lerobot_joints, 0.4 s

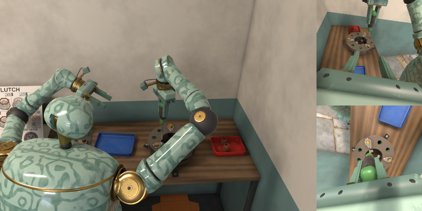R joints 157 42 -113 92 -98 127 -130, 504 -244 273, -1 2 -100, 75 66 0, 29. L joints 96 35 -46 108 -90 78 142, 494 9 285, 0 -91 -42, -100 0 0, 52. Torso joints 169. Base. Camera -515 -482 991, 81 21 -55, 26 -97 2
{"right_j1.pos": 156.7, "right_j2.pos": 42.3, "right_j3.pos": -112.9, "right_j4.pos": 92.0, "right_j5.pos": -97.9, "right_j6.pos": 126.5, "right_j7.pos": -129.7, "right_grip.pos": 26, "left_j1.pos": 96.3, "left_j2.pos": 34.6, "left_j3.pos": -46.3, "left_j4.pos": 108.2, "left_j5.pos": -90.2, "left_j6.pos": 77.6, "left_j7.pos": 141.9, "left_grip.pos": 48, "t1.pos": 169.1, "forward.pos": 0.0, "left.pos": 0.0, "turn_left.pos": 0.0}

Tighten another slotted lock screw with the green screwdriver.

{"right_j1.pos": 155.8, "right_j2.pos": 41.4, "right_j3.pos": -112.6, "right_j4.pos": 91.1, "right_j5.pos": -97.7, "right_j6.pos": 125.9, "right_j7.pos": -129.3, "right_grip.pos": 0, "left_j1.pos": 96.3, "left_j2.pos": 34.6, "left_j3.pos": -46.3, "left_j4.pos": 108.1, "left_j5.pos": -90.1, "left_j6.pos": 77.6, "left_j7.pos": 141.8, "left_grip.pos": 48, "t1.pos": 169.0, "forward.pos": 0.0, "left.pos": -0.1, "turn_left.pos": 0.0}
